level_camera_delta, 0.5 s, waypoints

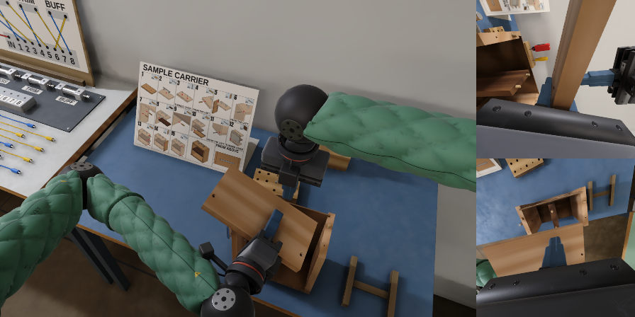R 101 563 390, 1 100 0, 93 -1 -38, 0. L 73 612 357, 43 11 90, 36 -93 -5, 16. Base. Camera 931, 0 76 65, 100 0 0

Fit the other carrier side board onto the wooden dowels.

R497509499500497500500 L516536427496488458484 B500500500
